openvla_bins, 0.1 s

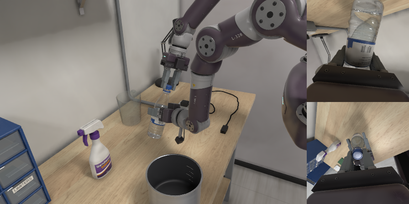R 59 -63 866, -25 93 27, 90 12 42, 30. L 18 39 914, -57 -12 81, -81 -5 -58, 64. Camera 1513, -6 -88 -47

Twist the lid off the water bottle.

128 127 128 128 128 128 64 128 128 128 128 128 128 164
